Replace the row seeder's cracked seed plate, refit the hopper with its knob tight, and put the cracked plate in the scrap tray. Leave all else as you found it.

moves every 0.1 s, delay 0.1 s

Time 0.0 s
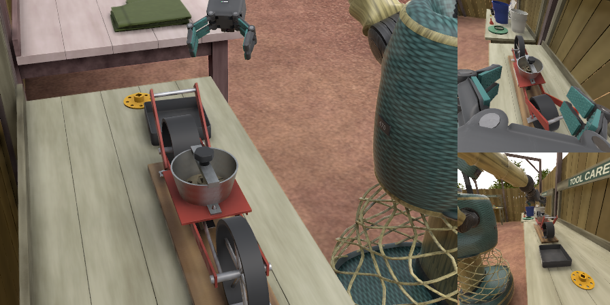C534 R497636551485548414402504520112e554587709

hold
R500500494502500500500
R499501486506499499500
R498502475511499499500
R497502466514499499500
R497502461516499498500e490451436
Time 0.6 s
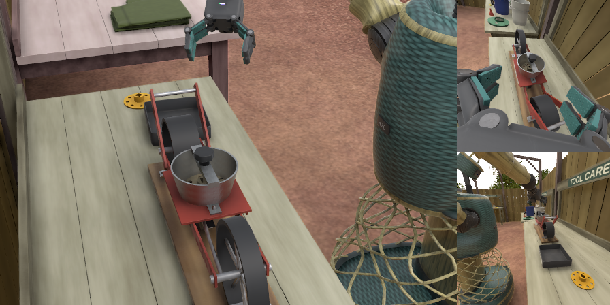C534 R496636543487558420402503519112e552577699

R497503459517498498500e490456432
R496503459518498498500e492460428
R496502458518499498500e494465425
R497502458518498499500e495471425
R496503458518498499500e495477425
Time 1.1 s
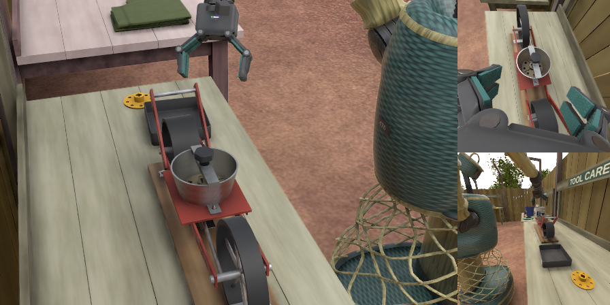C534 R494638521492582443401502517112e547554661

R496502458517499498500e496484425
R496502458518499498500e497489424
R497505461518498498500e497495426
R497509465518498499500e498500429
R497516474517498499500
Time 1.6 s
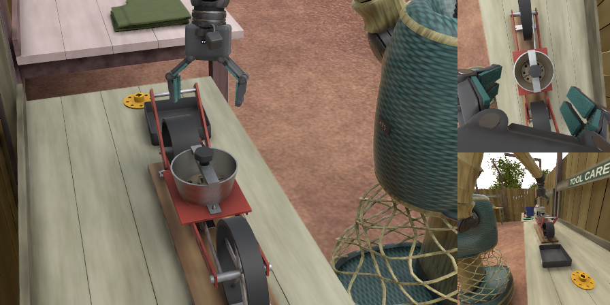C534 R492640498497597475401501513112e545546620

R498521483516498499500
R499521490513499499500
R499517496509500499500
R500511499505500500500
R500505501502499500500
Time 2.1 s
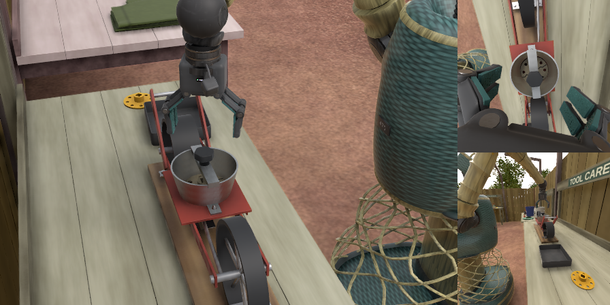C534 R491650491500600499401500511112e544549593

hold
R500500500500500500500
hold
hold
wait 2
R500508500500500500479
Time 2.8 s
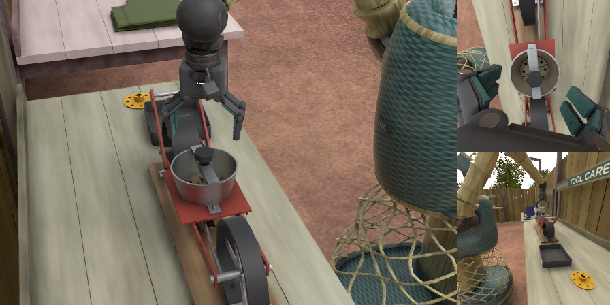C534 R491650491500600500401500510112e543550591

R499516501500500500460
R498520501500500500460
R499519500500500500460e500502492
R500517500500500500474e506499487
R501514500e510497486
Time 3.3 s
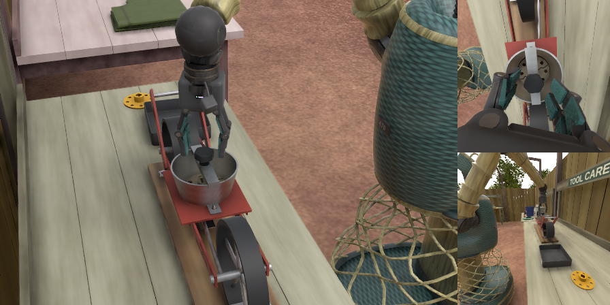C534 R490658492500600500401500510060e542551589

R501508500e508498491
hold
R500500500
R500500499500500500460
R500500499500500500460
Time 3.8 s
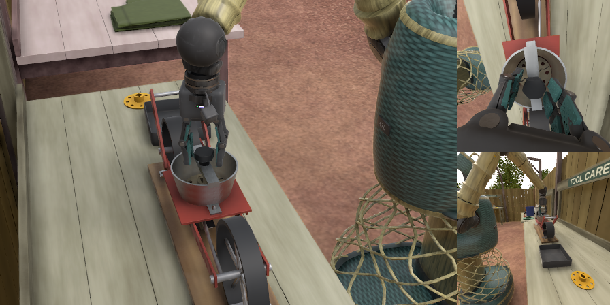C534 R490662492500600500401500510050e545550585

R500500500500500500462
hold
R500500500500499500500
R500500500500492500500
R500500500500483500500
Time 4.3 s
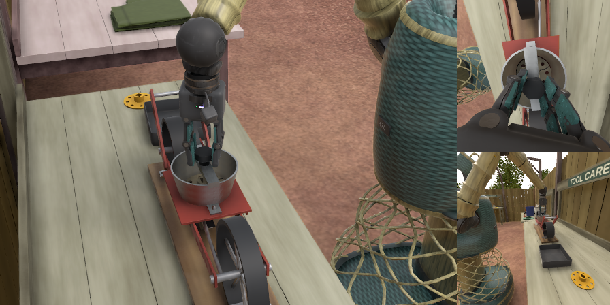C534 R490662492500600500400500510034e545550585

R500500500500467500500e479509517
R501500500500453500500e469515524
R500499500500446500500
R500499500500446500500e469522523
R501499500500446500500
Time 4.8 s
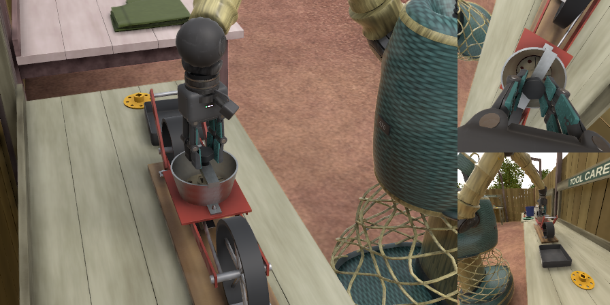C534 R490662492500600500417500444034e534556593

R500499500500445500500e470524520
R501499500500445500500
R500499500500446500500e474525516
R500499500500446500500
R500499500500446500500e477526512
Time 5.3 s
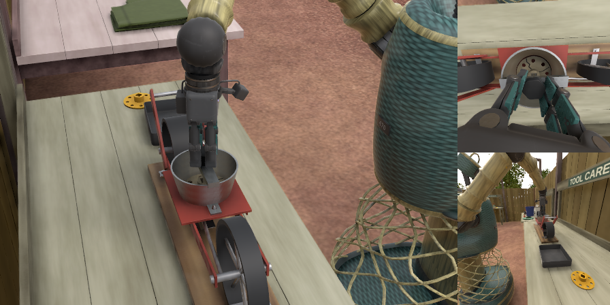C534 R490663492500600500506500400034e518569604

R500499500500445500500
R500499500500446500500e480525509
R500499500501446500500e481526508
R500499501501445500500
R500499501501445500500e485523505
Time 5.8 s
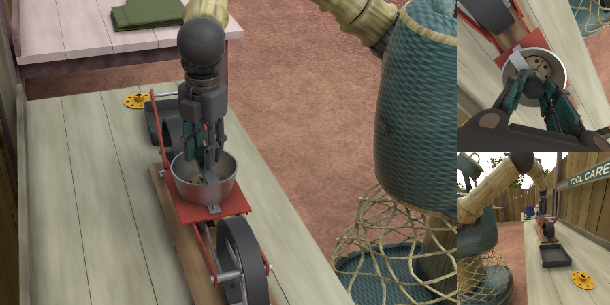C534 R491663492500600500589500454034e507583609

R500499501501446500500
R500499501501447501500e488522502
R500499501501448501500
R500498501501448501500e490519501
R500498501500448501500
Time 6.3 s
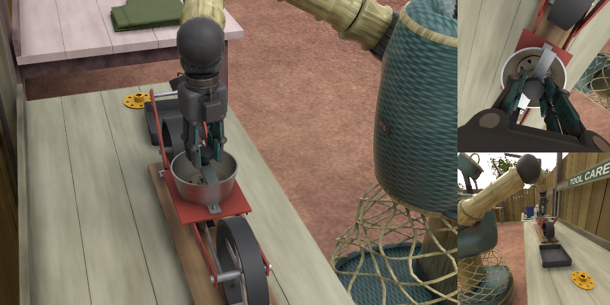C534 R491663492501600500585500553034e499596612

R500498501500448501500e492517500
R500498501500449501500
R499498501500448501500e493517500
R499498501500448501500
R499498501500448501500e494515500
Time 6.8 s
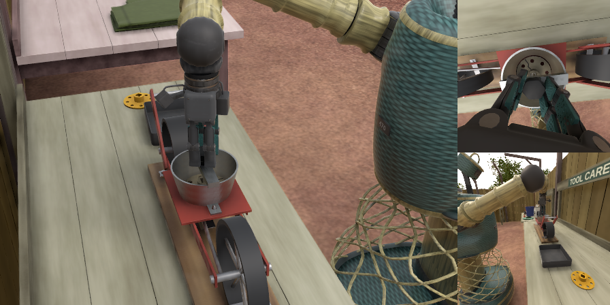C534 R491663492501600500502500600034e494606612

R499498501500449501500e494516500
R499498501500448501500e494516500
R499498501500448501500
R499498501500458501500e497509500
R499498501499479501500
